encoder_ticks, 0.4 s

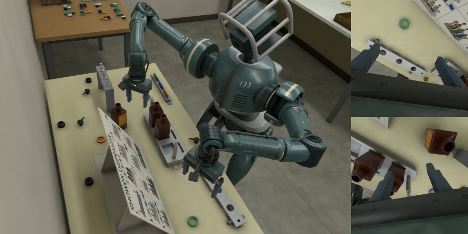R joints -36 124 44 117 -64 80 27, 386 -272 179, -1 0 -100, 34 -94 0, 65. L joints 109 33 -96 80 105 -97 47, 522 179 210, 0 0 -100, 0 -100 0, 110. Torso joints 292. Base. Camera 1007 421 995, -57 -44 -69, -67 73 9
1639,3462,2547,3376,1319,2962,2353,65,3292,2429,955,2962,3244,942,2583,110,292,0,0,2048

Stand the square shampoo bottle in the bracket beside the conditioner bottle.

1623,3445,2484,3249,1298,2954,2427,65,3292,2429,954,2962,3244,942,2583,110,292,0,0,2048
